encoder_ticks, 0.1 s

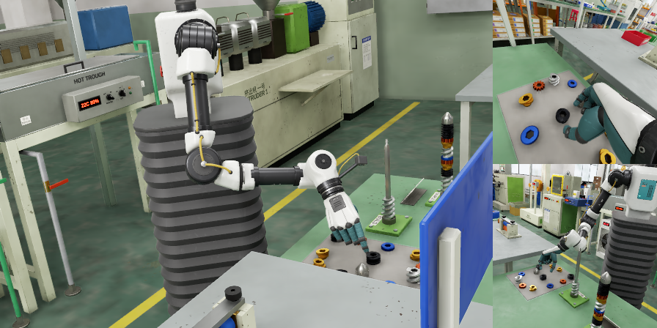R joints -10 25 93 -18 -72 115, 364 -489 55, 37 -5 -93, -12 -99 0, 30, tips 15 16 124, 15 77 125, 6 44 74, -10 40 66, -21 40 59. Torso joints 410. Base. Camera 38 -1714 728, 4 94 -33, 99 -8 -11
1937,2330,3103,1847,1227,3360,30,15,16,124,15,77,125,6,44,74,-10,40,66,-21,40,59,410,0,0,2048

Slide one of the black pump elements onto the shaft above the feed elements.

1958,2321,3066,1839,1247,3356,30,15,16,124,15,77,125,7,43,74,-10,40,66,-21,40,59,410,0,0,2048
